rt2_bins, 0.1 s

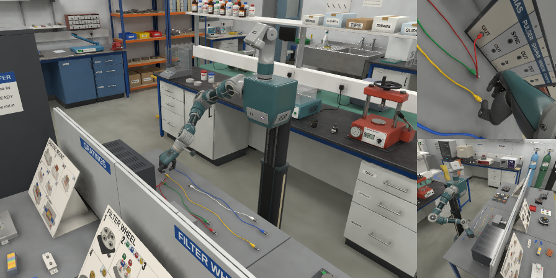R 399 -345 32, 0 -27 -96, 100 -3 1, 12, tips 18 28 106, 18 66 107, 7 43 74, -10 41 66, -22 39 60. Base. Camera 1210 961 946, -59 -69 -42, -77 64 1

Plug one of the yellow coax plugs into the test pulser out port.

0 128 128 122 128 128 129 224 128 128 128 128 128 128 128 128 128 128 128 128 128 128 128 128 128 128
